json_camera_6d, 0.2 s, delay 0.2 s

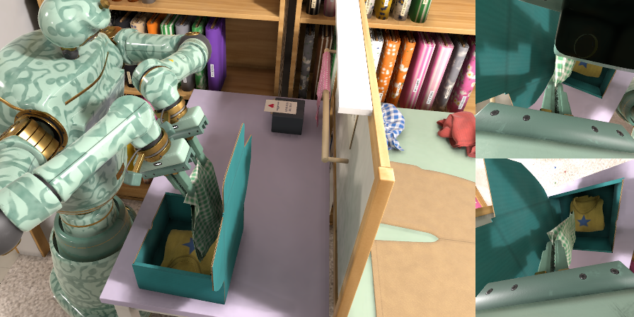R -107 67 898, 42 69 59, -89 20 41, 4. L -88 2 972, 40 78 48, -89 20 41, 4. Base. Camera 944, 0 -75 -66
{"right": {"position": [-0.107, 0.067, 0.898], "rotation": [-0.162, 0.698, -0.697, -0.892, 0.198, 0.406], "gripper": 0.004}, "left": {"position": [-0.088, 0.002, 0.972], "rotation": [-0.222, 0.592, -0.775, -0.888, 0.205, 0.411], "gripper": 0.004}, "base": [0.000, 0.000, 0.000]}

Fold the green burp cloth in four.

{"right": {"position": [-0.119, 0.022, 0.876], "rotation": [-0.148, 0.698, -0.700, -0.904, 0.191, 0.382], "gripper": 0.005}, "left": {"position": [-0.103, -0.043, 0.949], "rotation": [-0.206, 0.593, -0.778, -0.902, 0.194, 0.386], "gripper": 0.001}, "base": [0.000, 0.000, 0.000]}
